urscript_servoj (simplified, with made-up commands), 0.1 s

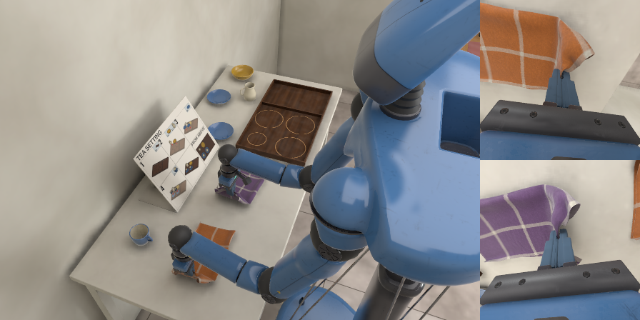R joints 0 14 83 -3 -97 5, 526 -228 69, 0 -5 -100, 9 99 -5, 3. L joints -7 14 83 3 -96 8, 521 153 67, 1 -5 -100, -2 100 -5, 3. Torso joints 767. Base. Camera 85 705 1306, 27 -64 -72, -93 -37 -2
right: servoj([0.0050, 0.2508, 1.4469, -0.0462, -1.6942, 0.0795])
right: rq_move(246)
left: servoj([-0.1208, 0.2442, 1.4499, 0.0441, -1.6836, 0.1411])
left: rq_move(246)
set_torso([0.767])
set_base([0.000, 0.000, 0.0000])

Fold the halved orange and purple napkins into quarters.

right: servoj([0.0860, 0.2553, 1.5197, -0.0489, -1.7720, -0.0049])
right: rq_move(238)
left: servoj([-0.1994, 0.2722, 1.4928, 0.0474, -1.7543, 0.2226])
left: rq_move(252)
set_base([0.000, 0.000, -0.0001])
